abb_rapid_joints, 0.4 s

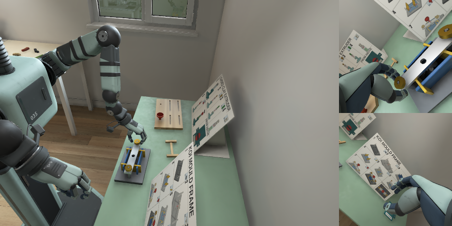R joints 169 68 43 134 75 -5 -28, 405 -300 329, 1 0 -100, 100 -1 1, 34, tips 12 16 104, 20 63 105, 5 63 105, -8 34 55. L joints 123 5 25 125 31 36 14, 449 132 83, 0 0 -100, -100 -2 0, 34, tips 13 -16 104, 20 -62 105, 5 -63 106, -9 -33 55. Torso joints 766. Base. Camera 637 -561 792, -5 80 -60, 99 10 6
T_ROB_R: MoveAbsJ [169.3,67.7,43.2,134.5,74.7,-5.3,-28.3], vmax, fine, tool0;
T_ROB_R: g_MoveTo 34.2;
T_ROB_R: Set_thumb [12.3,16.1,104.2];
T_ROB_R: Set_index [19.9,62.6,105.3];
T_ROB_R: Set_middle [4.9,63.2,105.1];
T_ROB_R: Set_ring [-8.2,33.5,55.5];
T_ROB_L: MoveAbsJ [122.7,4.8,24.8,125.3,31.2,35.6,13.7], vmax, fine, tool0;
T_ROB_L: g_MoveTo 34.4;
T_ROB_L: Set_thumb [12.9,-15.7,104.3];
T_ROB_L: Set_index [19.6,-62.5,105.2];
T_ROB_L: Set_middle [5.4,-62.9,105.8];
T_ROB_L: Set_ring [-8.5,-33.4,54.9];
Set_torso [765.7];
Set_base [0.0,0.0,0.0];

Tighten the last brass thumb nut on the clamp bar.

T_ROB_R: MoveAbsJ [169.1,67.7,43.2,134.6,74.5,-5.1,-28.2], vmax, fine, tool0;
T_ROB_R: g_MoveTo 34.6;
T_ROB_R: Set_thumb [11.7,15.8,104.2];
T_ROB_R: Set_index [19.9,62.5,105.3];
T_ROB_R: Set_middle [5.0,63.5,105.4];
T_ROB_R: Set_ring [-8.2,33.5,55.6];
T_ROB_L: MoveAbsJ [117.1,-7.2,36.3,113.4,62.2,9.6,65.3], vmax, fine, tool0;
T_ROB_L: g_MoveTo 33.9;
T_ROB_L: Set_thumb [12.5,-15.2,104.3];
T_ROB_L: Set_index [19.6,-62.6,105.1];
T_ROB_L: Set_middle [5.4,-62.3,105.8];
T_ROB_L: Set_ring [-8.8,-33.3,54.7];
Set_torso [766.5];
Set_base [0.1,0.1,0.0];
